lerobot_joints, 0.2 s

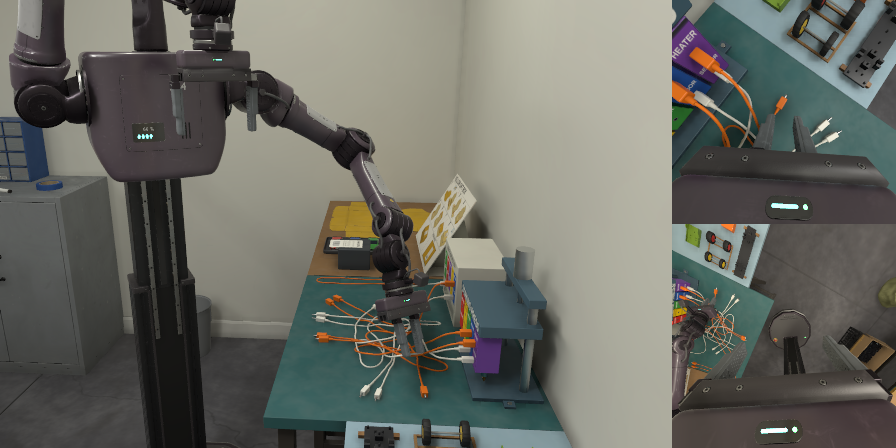R joints 162 -5 -136 92 -26 69 -162, 442 36 591, 0 0 -100, 0 -100 0, 110. L joints 4 62 -32 85 -30 -21 75, 487 429 90, 47 0 -88, 0 -100 0, 26. Torso joints 921. Base. Camera 1366 -211 706, -85 44 -29, 45 89 0
{"right_j1.pos": 161.8, "right_j2.pos": -4.9, "right_j3.pos": -136.4, "right_j4.pos": 92.1, "right_j5.pos": -26.4, "right_j6.pos": 69.3, "right_j7.pos": -161.8, "right_grip.pos": 100, "left_j1.pos": 3.7, "left_j2.pos": 61.6, "left_j3.pos": -31.8, "left_j4.pos": 85.1, "left_j5.pos": -29.5, "left_j6.pos": -21.5, "left_j7.pos": 74.5, "left_grip.pos": 23, "t1.pos": 920.6, "forward.pos": 0.0, "left.pos": 0.0, "turn_left.pos": 0.0}

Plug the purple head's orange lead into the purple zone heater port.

{"right_j1.pos": 161.7, "right_j2.pos": -5.0, "right_j3.pos": -136.5, "right_j4.pos": 92.0, "right_j5.pos": -26.4, "right_j6.pos": 69.3, "right_j7.pos": -161.9, "right_grip.pos": 100, "left_j1.pos": 7.6, "left_j2.pos": 57.5, "left_j3.pos": -34.3, "left_j4.pos": 76.4, "left_j5.pos": -28.6, "left_j6.pos": -16.5, "left_j7.pos": 66.3, "left_grip.pos": 31, "t1.pos": 920.6, "forward.pos": 0.0, "left.pos": 0.0, "turn_left.pos": 0.0}
